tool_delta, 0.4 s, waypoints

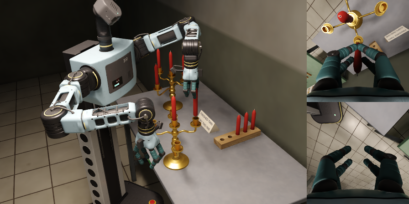R -68 767 907, 0 100 0, 83 1 -56, 28, tips 19 -22 131, 19 22 131, -19 22 131, -19 -22 131. L 124 685 1253, 0 100 -1, 28 1 96, 0, tips 19 6 130, 19 -7 130, -19 -17 131, -19 17 131. Base. Camera 1828, -3 50 87, 100 7 0

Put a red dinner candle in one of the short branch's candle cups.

R500500500500500500499t500500500i500500500m500500500r500500500 L500502524501500500501t500497499i500504499m500504499r500495499 B500500500
